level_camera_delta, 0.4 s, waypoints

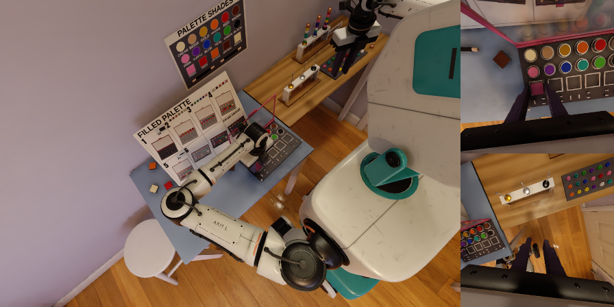R 325 626 609, 0 100 0, 97 0 23, 30. L 2 825 329, 0 100 0, 73 0 68, 39. Base. Camera 857, -12 90 43, 99 13 0

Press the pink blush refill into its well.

L500497500500500500507 B500500500
